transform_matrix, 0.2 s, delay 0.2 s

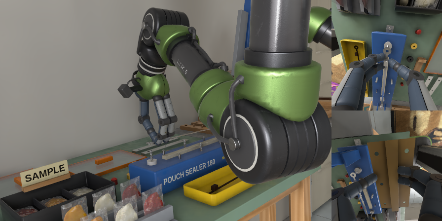R 358 -145 135, 0 0 -100, -100 0 0, 38, tips 0 -28 129, 12 28 130, -12 28 130. L 464 108 110, -5 -2 -100, 100 1 -6, 4, tips 0 10 145, 12 -11 146, -12 -10 147. Base. Camera -113 570 292, 75 -64 -17, -66 -75 -9
right matrix: 0.004 -1.000 -0.004 0.358 -1.000 -0.004 0.000 -0.145 0.000 0.004 -1.000 0.135; gripper: 0.038; thumb: 0.000 -0.028 0.129; index: 0.012 0.028 0.130; middle: -0.012 0.028 0.130
left matrix: -0.010 0.998 -0.055 0.464 1.000 0.008 -0.021 0.108 -0.020 -0.055 -0.998 0.110; gripper: 0.004; thumb: 0.000 0.010 0.145; index: 0.012 -0.011 0.146; middle: -0.012 -0.010 0.147
base: 0.000 0.000 0.000

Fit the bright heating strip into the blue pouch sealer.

right gripper: 0.024; thumb: 0.000 -0.016 0.124; index: 0.012 0.022 0.129; middle: -0.012 0.020 0.128
left matrix: -0.001 0.998 -0.056 0.464 1.000 0.000 -0.020 0.107 -0.020 -0.056 -0.998 0.104; gripper: 0.000; thumb: 0.000 0.004 0.143; index: 0.012 -0.007 0.145; middle: -0.012 -0.004 0.145
